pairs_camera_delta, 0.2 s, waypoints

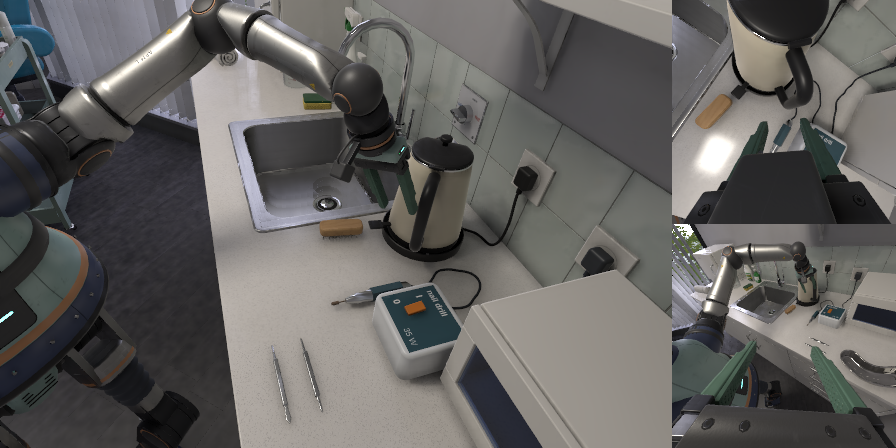R -291 36 242, 38 -9 92, 75 61 -25, 80. L 106 -35 695, 34 63 70, 79 21 -58, 47. Camera 1516, 5 -75 -66

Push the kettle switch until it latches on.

R: position x=+0 y=+0 z=+0 | L: position x=-22 y=-1 z=+64 rotation rx=+9.1 ry=+9.7 rz=+9.5 grip=-26
